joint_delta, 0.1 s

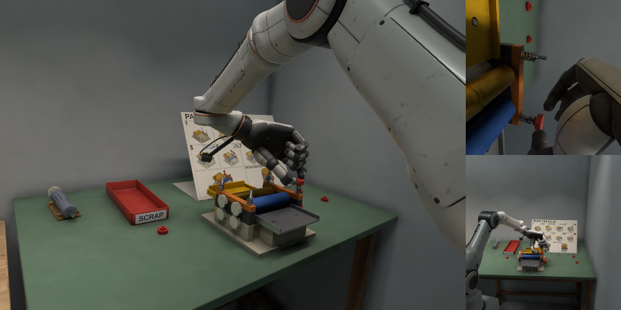R joints 2 42 75 -95 108 19, 613 -242 134, -70 -44 -57, 53 -85 2, 21, tips 24 37 154, 24 96 157, 9 61 106, -14 57 94, -30 55 84. Torso joints 429. Base. Camera 56 250 335, 87 -45 -20, -44 -89 8

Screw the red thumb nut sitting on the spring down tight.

R495496481496514473499t500500500i500500500m500500500r500500500l500500500 B500500500
